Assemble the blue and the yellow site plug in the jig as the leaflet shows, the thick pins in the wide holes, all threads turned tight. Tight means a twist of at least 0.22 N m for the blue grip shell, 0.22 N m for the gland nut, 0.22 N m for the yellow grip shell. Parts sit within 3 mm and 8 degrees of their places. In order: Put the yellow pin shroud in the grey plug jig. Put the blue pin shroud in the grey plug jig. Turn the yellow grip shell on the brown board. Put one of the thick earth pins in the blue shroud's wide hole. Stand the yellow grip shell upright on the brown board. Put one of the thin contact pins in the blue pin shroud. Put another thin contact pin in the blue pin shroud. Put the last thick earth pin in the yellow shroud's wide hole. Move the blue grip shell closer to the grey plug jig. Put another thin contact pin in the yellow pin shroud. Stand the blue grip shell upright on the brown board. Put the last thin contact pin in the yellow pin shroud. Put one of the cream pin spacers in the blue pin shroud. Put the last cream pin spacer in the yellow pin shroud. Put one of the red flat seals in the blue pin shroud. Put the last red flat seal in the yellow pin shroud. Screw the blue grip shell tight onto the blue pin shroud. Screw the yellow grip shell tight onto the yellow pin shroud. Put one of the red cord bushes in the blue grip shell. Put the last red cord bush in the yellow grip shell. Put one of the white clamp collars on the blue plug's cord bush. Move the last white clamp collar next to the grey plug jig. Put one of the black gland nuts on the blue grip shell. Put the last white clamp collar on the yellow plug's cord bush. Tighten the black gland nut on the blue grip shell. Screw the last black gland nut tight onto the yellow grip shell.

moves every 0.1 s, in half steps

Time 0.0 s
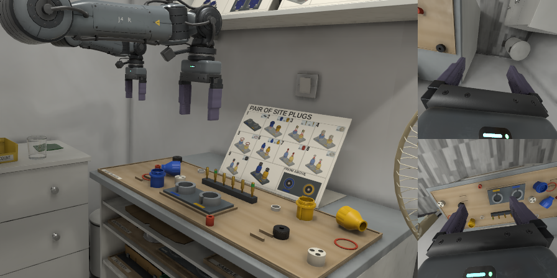C511 R496525462500600500432500573094e428477404 L423533632500600500432500573094e381473553

hold
L500500489
L500500472
L501504443
L500504417
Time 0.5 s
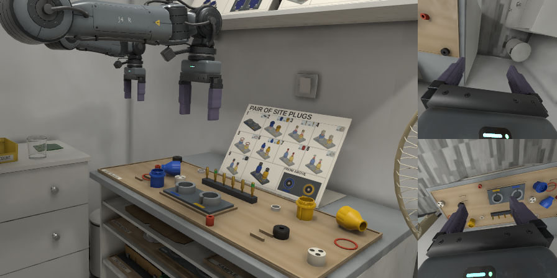C511 R496525462500600500432500573094e428477404 L423533623500600500432500573094e379475547

L500504400
L500504394
L501504393
L501504393
L501504393
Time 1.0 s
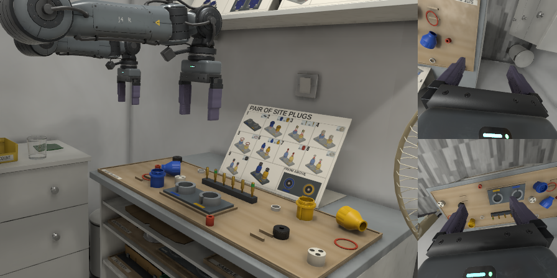C511 R496525462500600500432500573094e428477404 L424534593500600500432500573094e371482523

L501504393
L501504393
L500504394
L500504394
L501504393
